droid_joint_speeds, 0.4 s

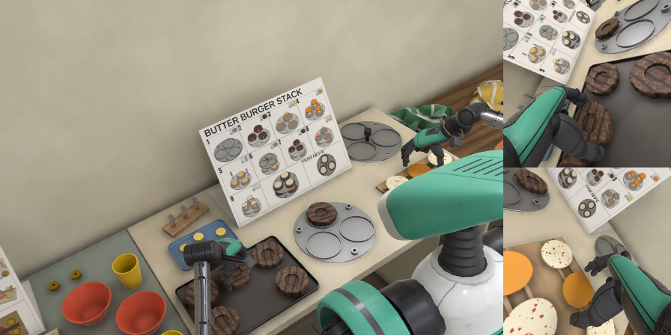R joints 100 82 -93 98 103 -52 -23, 528 -373 46, 0 -1 -100, 82 57 -1, 80, tips 15 -1 124, 24 94 126, 6 94 125, -10 40 66, -22 39 60. L joints 26 58 -9 113 76 -75 -19, 490 272 23, 1 0 -100, -71 70 0, 79, tips 15 1 124, 24 -93 125, 6 -94 125, -10 -40 66, -22 -39 60. Torso joints 206. Base. Camera -290 501 1038, 71 -29 -64, -46 -88 -11

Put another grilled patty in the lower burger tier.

[0.00, 0.00, 0.00, 0.00, 0.00, 0.00, 0.00, 0.17, 0.000, 0.000, 0.000, 0.000, 0.000, 0.000, 0.000, 0.000, 0.000, 0.000, 0.000, 0.000, 0.000, 0.000, 0.000, 0.00, 0.00, 0.00, 0.00, 0.00, 0.00, 0.00, 0.36, 0.002, -0.029, 0.002, 0.000, 0.011, 0.002, 0.000, 0.003, 0.000, 0.000, -0.001, -0.013, 0.002, -0.003, -0.010, 0.000, 0.000, 0.000, 0.000]
